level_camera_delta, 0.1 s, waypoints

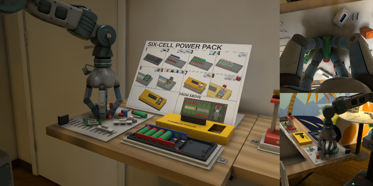R -122 270 808, 0 100 0, 100 0 7, 25, tips 0 -21 157, 24 0 157, 0 23 157, -22 0 157. Base. Camera 1095, 0 24 97, 100 -2 0

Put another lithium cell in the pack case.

R500493500500500500485t500508497i487500495m500486494r513500495 B500500500
